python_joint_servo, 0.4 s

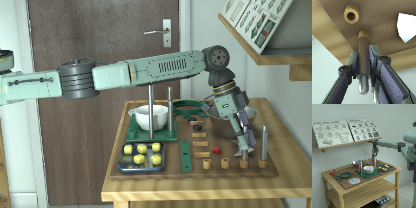R joints 40 101 -92 59 -95 78 -135, 955 -152 86, 34 -16 -93, 41 91 0, 17. Torso joints 619. Base. Camera 741 -1438 589, -2 96 -29, 100 1 -3
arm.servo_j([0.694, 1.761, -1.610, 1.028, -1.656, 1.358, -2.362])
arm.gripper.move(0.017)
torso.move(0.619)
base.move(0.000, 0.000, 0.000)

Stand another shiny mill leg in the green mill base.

arm.servo_j([0.712, 1.813, -1.580, 1.053, -1.627, 1.400, -2.356])
arm.gripper.move(0.000)
